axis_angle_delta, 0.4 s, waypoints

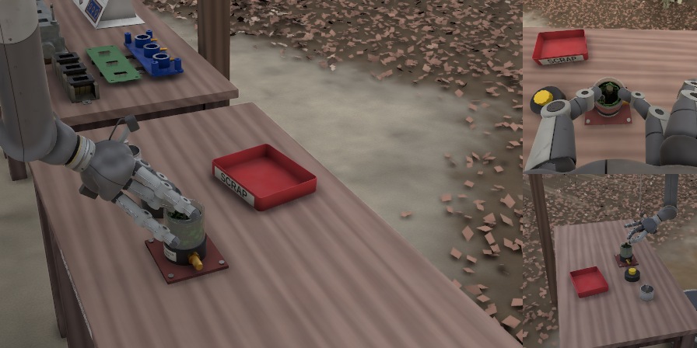R 600 -51 152, 80 -9 -59, -11 -99 0, 29, tips 0 -27 176, 30 122 160, 0 25 178, -30 125 156. Base. Camera 236 -1062 821, 42 76 -50, 88 -47 3

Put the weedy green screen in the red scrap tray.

position: 2.0 -0.2 -2.3; gripper: 2.9; thumb: 0.0 0.0 0.0; index: 0.0 0.4 -0.4; middle: 0.0 0.0 0.0; ring: 0.0 0.0 0.0
